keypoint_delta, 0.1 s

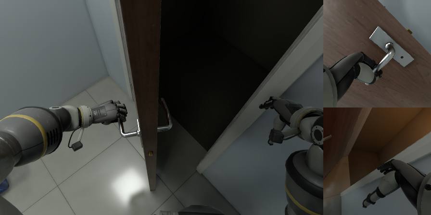R 286 473 217, 0 100 0, 6 0 100, 81, tips 13 -10 103, 18 89 104, 3 90 105, -11 90 102, -24 88 86. L -113 623 293, 38 89 26, -86 44 -26, 0, tips 12 -38 102, 18 -42 104, 4 -42 103, -11 -52 103, -24 -51 91. Camera 1625, 3 88 48, 100 -3 0

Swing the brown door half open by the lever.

R500500500 L469493493472505512474509509t506471482i498515492m500507496r501511496l504505499
